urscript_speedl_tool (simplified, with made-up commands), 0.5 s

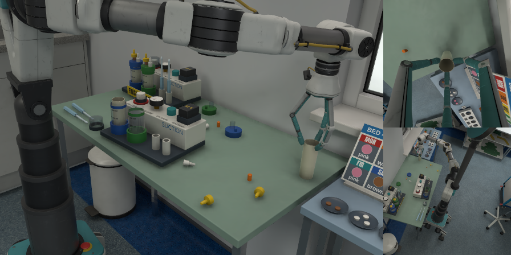R 350 483 922, 0 100 0, 97 0 -24, 37, tips 0 -27 199, 21 12 200, -21 12 200. Base. Camera 1394, 1 44 90, 100 -3 0

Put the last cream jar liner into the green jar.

speedl(in_tool([0.002, -0.030, -0.085, 0.00, 0.00, 0.00]), a=5)
rq_move(223)
set_thumb([0.000, 0.000, 0.000])
set_index([0.000, 0.000, 0.000])
set_middle([0.000, 0.000, 0.000])
set_base([0.000, 0.000, 0.000])
